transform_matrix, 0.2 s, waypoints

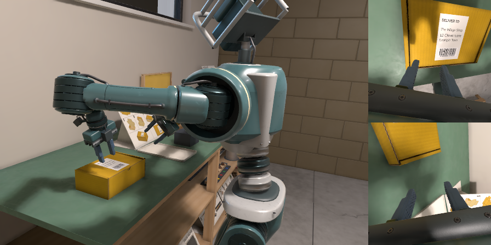R 432 -165 171, 68 -2 -73, 73 -2 68, 57. L 476 82 151, -3 -30 -95, -18 -94 30, 42. Base. Camera -160 870 526, 38 -89 -24, -91 -40 5
right matrix: 0.028 0.729 0.684 0.432 1.000 -0.017 -0.023 -0.165 -0.005 0.685 -0.729 0.171; gripper: 0.057
left matrix: 0.983 -0.181 -0.034 0.476 -0.183 -0.937 -0.298 0.082 0.022 0.299 -0.954 0.151; gripper: 0.042
base: 0.000 0.000 0.000

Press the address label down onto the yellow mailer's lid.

right matrix: 0.027 0.772 0.635 0.437 1.000 -0.020 -0.018 -0.178 -0.002 0.635 -0.772 0.173; gripper: 0.080
left matrix: 0.958 -0.283 -0.047 0.473 -0.285 -0.919 -0.274 0.126 0.034 0.276 -0.961 0.160; gripper: 0.077
